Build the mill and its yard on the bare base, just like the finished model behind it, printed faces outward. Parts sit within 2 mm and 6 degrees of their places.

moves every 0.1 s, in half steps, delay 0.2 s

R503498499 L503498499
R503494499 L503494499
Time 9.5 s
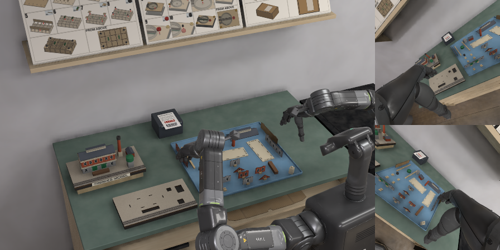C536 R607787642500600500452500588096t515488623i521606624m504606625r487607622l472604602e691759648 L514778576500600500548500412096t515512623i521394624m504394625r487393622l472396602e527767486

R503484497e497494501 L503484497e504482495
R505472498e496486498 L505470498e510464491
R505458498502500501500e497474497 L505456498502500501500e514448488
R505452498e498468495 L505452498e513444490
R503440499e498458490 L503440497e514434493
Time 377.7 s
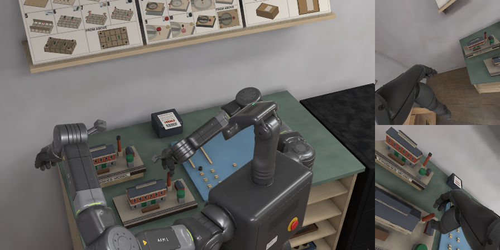C536 R489821625498600506466494594030t515524625i524569626m506569625r491540566l479539560e565750637 L419731516500600500571500429096t515512623i521394624m504394625r487393622l472396602e465711432

R572530577496564500500
R577554582496568500500e528530510
R579560587496572500500
R576558583496568500500
R568554571497560501500
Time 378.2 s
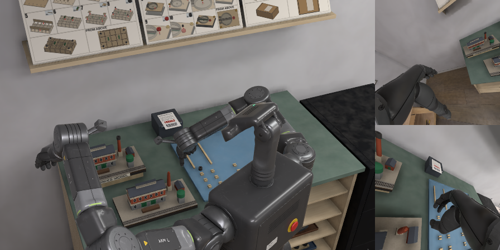C536 R505825642500600503517497598030t515524625i524569626m506569625r491540566l479539560e573755639 L419730516500600500571500429096t515512623i521394624m504394625r487393622l472396602e465711433

R556548558497550501500
R546548545499540502500
R529542529500524500500e505520498
R515534515500512500500e493512497
R505520504
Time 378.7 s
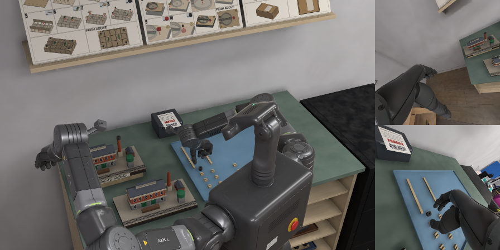C536 R520839658500600500559500581030t515524625i524569626m506569625r491540566l479539560e578763640 L419731516500600500571500429096t515512623i521394624m504394625r487393622l472396602e465711432

hold
hold
hold
hold
hold
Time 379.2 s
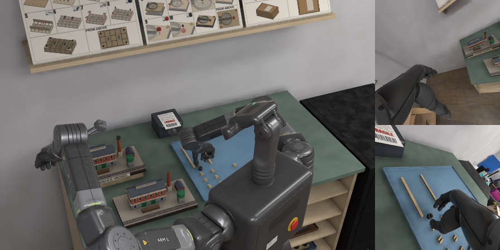C536 R521843659500600500562500579030t515524625i524569626m506569625r491540566l479539560e578764640 L419731516500600500571500429096t515512623i521394624m504394625r487393622l472396602e465711432

hold
R500512500e491502496
R499528502e485508494
R501534503
R504532500
R503522499
R503516499
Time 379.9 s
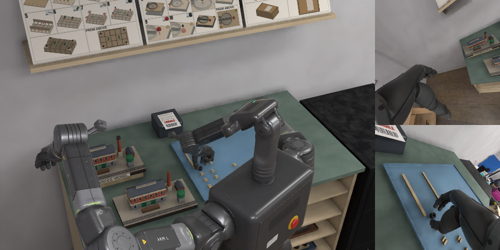C536 R520849659500600500562500579030t515524625i524569626m506569625r491540566l479539560e576766639 L419731516500600500571500429096t515512623i521394624m504394625r487393622l472396602e465710432

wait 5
R502498501
hold
R502496501
hold
hold
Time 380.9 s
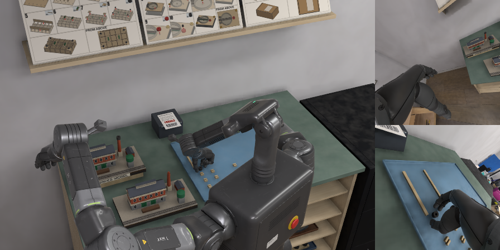C536 R521851659500600500561500579030t515524624i524569625m506569625r491540566l479539560e575767638 L419731516500600500571500429096t515512623i521394624m504394625r487393622l472396602e465710432

hold
Rt500506500i500495500m500495500
hold
Ri500494500m500495500
Rt500505500i500494500m500495500
Rt500504500i500494500m500495500
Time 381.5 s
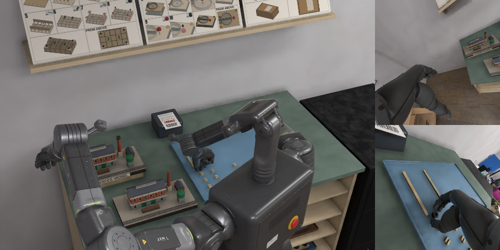C536 R521851659500600500562500579021t515529625i524565626m506565625r491540566l479539560e575767638 L419731516500600500571500429096t515512623i521394624m504394625r487393622l472396602e465710432

Rt500504500i500494500m500495500
Rt500505500i500494500m500495500
Rt500500499i500494500m500497500
R502496501t500504499i499498499m500498499
R503492499t500505498r499501498l500500498
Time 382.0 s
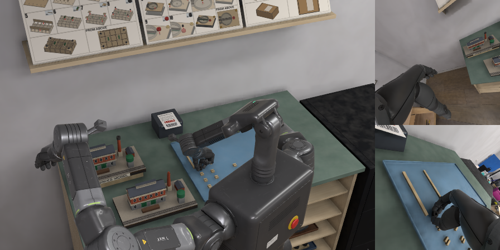C536 R520851659500600500562500579011t515533625i524558626m506559626r491540566l479539560e575767638 L419731516500600500571500429096t515512623i521394624m504394625r487393622l472396602e465710432

R503484499t501508499i499499499m500497499r500500497
R502476501m500497499l500500497
R502470501i500497499r500500497
R502468501
R502474501t500505498l500501498
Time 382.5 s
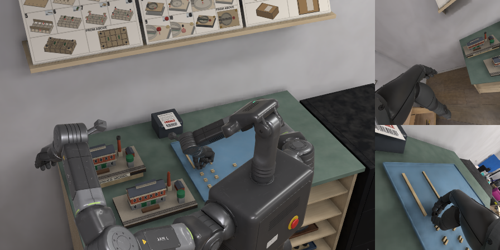C536 R520847659500600500562500579010t515534625i524558626m506559626r491540563l479539557e576765639 L419731516500600500571500429096t515512623i521394624m504394625r487393622l472396602e465710432

R503486499
hold
hold
hold
Rm500498499r500501499l501499500
